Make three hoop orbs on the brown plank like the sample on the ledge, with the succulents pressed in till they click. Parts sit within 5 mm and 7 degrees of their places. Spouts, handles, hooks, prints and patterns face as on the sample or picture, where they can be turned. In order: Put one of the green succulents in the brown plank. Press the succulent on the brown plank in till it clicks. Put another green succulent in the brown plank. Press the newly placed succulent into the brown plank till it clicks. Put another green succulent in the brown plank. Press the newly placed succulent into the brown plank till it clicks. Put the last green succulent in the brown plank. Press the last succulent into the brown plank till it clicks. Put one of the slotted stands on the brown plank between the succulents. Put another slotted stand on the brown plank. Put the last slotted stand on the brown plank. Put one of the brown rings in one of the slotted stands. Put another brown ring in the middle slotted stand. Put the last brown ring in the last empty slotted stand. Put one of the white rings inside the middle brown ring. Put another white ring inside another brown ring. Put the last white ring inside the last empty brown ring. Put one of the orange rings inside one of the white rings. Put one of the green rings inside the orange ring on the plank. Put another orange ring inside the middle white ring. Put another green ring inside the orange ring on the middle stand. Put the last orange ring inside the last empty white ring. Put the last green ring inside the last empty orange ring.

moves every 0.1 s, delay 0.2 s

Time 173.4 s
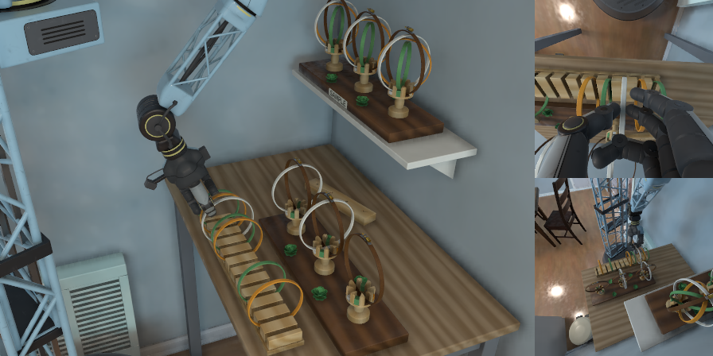C531 R462701550535593512463501593007t500482676i530518678m500512677r470475619e502541556

Rt500506498m500492497
Rt500507498
Rt500508497
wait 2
R500495500
R500489500
R500482500
R500478500e499479498
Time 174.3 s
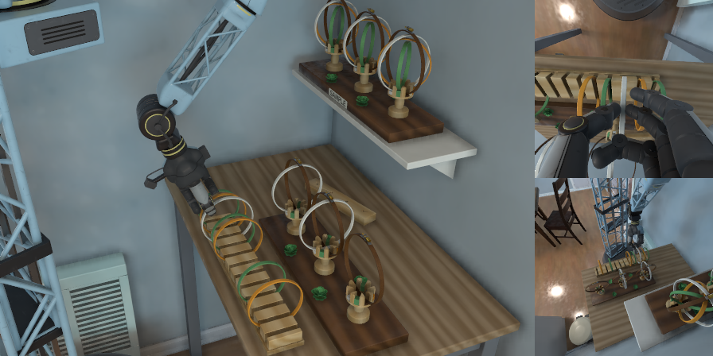C531 R462700550535593512463501593005t500483676i530518678m500511677r470475619e502541556

R500480500
R500484500
R500492500
hold
R499500500
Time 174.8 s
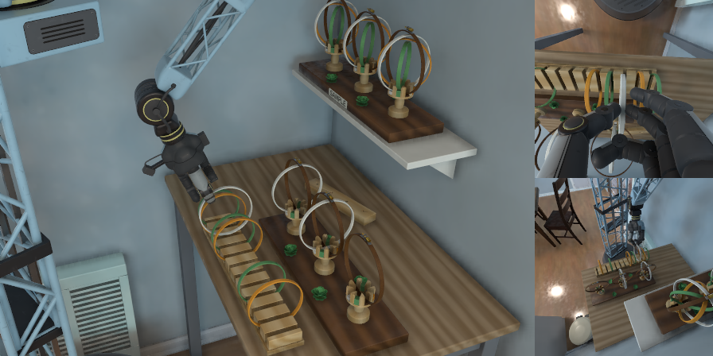C531 R462691550535593512463501593005t500483676i530518678m500512678r470475619e502531556

hold
hold
R502495502500499500500
R504488504500498501500
R508477506500497502500e495463500
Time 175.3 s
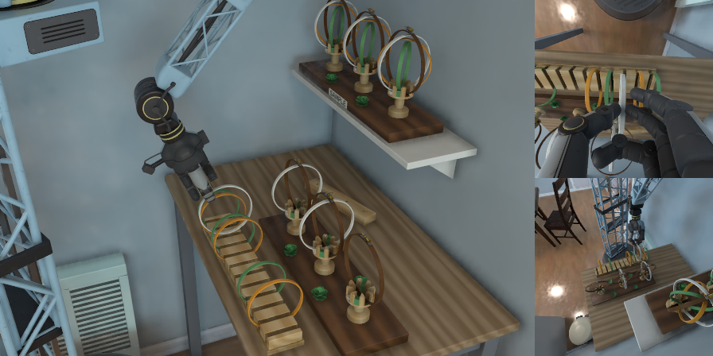C531 R462691550535593512463501593005t500483676i530518678m500512678r470475619e502531556

R512467507499496503500e490448499
R515460504498496503500e487436496
R518458501498495504500
R521460492499495503500
R525464480500496503500
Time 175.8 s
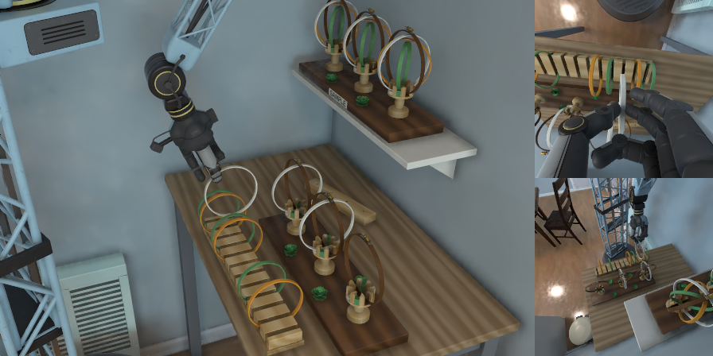C531 R467676553530594513458501591005t500483676i530518678m500512678r470475619e498511556

R527471465500498501500e491455450
R527478455501499499500e495469439
R523486448503500497500
R521492446504501495500
R520496445504501494500
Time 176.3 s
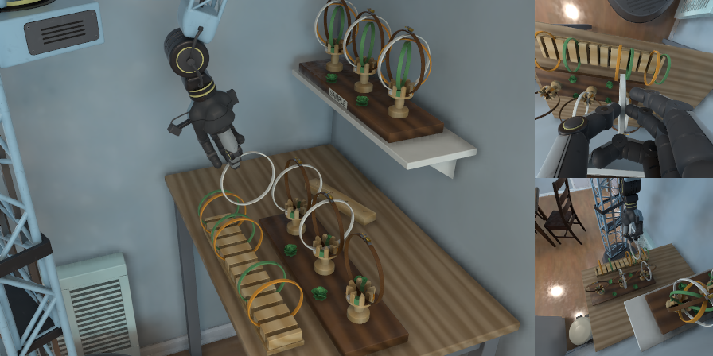C531 R479661539528595514453500588005t500483676i530518678m500512678r470475619e492485538

R519499444504502492500e498506429
R519502444505502491500
R519505445506502491500
R521508446506502491500
R522512448506502490500e489523434
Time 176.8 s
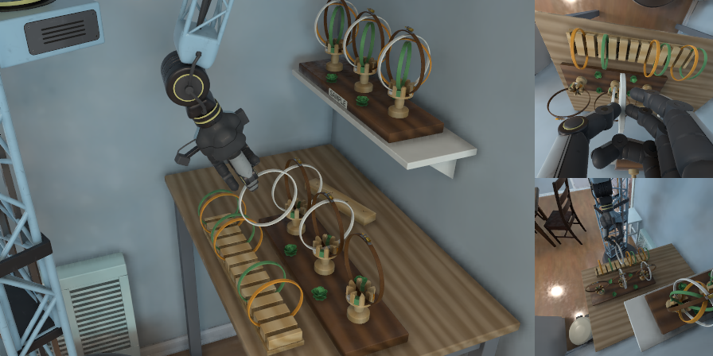C531 R490660511540589521455499590005t500483676i530518678m500512678r470475619e491485503

R523516450506502489500e488528435
R524520451506502489500
R526524455505502489500
R528529460505501489500
R528531467505501490500e494545464
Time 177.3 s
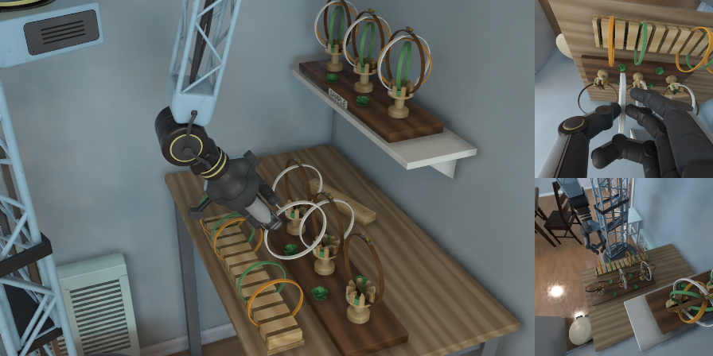C531 R502668486555579528458496591005t500483676i530518678m500512678r470475619e486497471

R527530474504501491500e494543470
R522524484502501493500e497534482
R516517494501501496500e500522492
R510509500
hold
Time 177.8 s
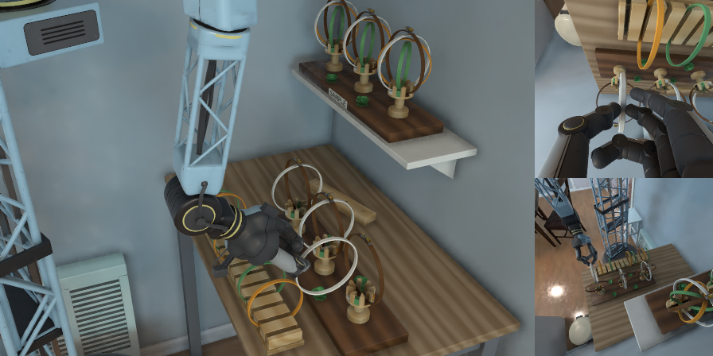C531 R515681473566568533458496591005t500483676i530518678m500512678r470475619e483518454

R501500500
hold
hold
hold
hold
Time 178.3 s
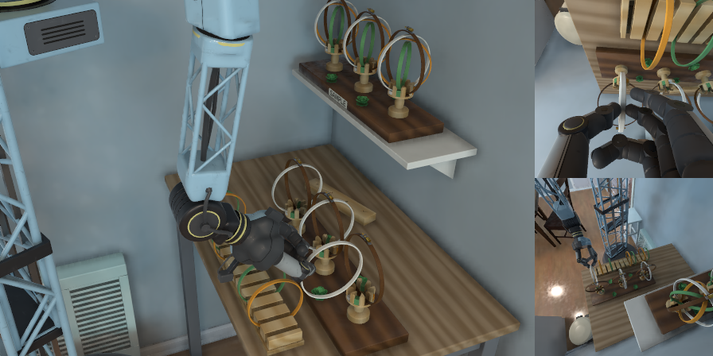C531 R516683473566568532459496591005t500483676i530518678m500512678r470475619e484521453

R503501502
R507503504500499499500
R510504506
R512504506
R512504506
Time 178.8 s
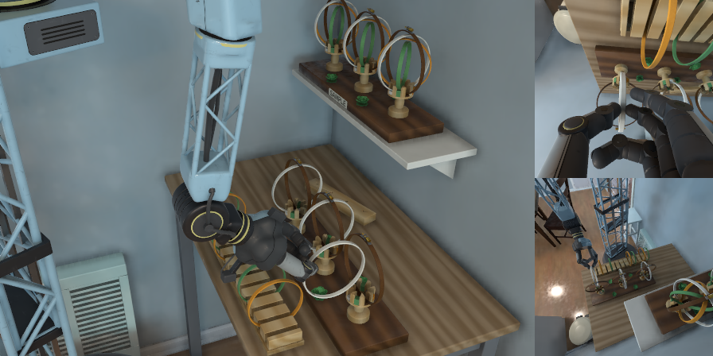C531 R518684474566567533458497591005t500483676i530518678m500512678r470475619e484521454

R512505505
R510505504
R509503503
R509502504
R509502504
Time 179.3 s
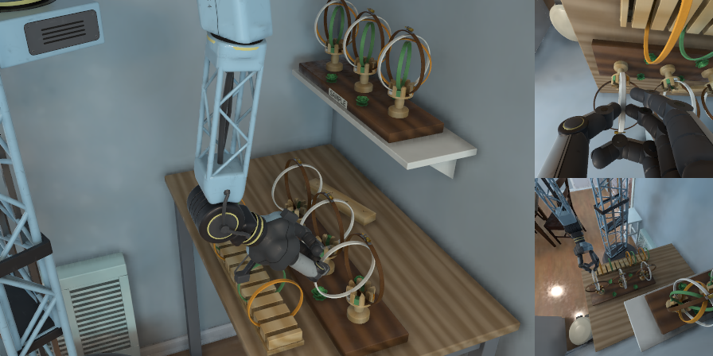C531 R524686476566567533458497591005t500483676i530518678m500512678r470475619e487523457

R509502504
R509501504
R510501504e500500500
R510501504e500501500
R509501503e502501503
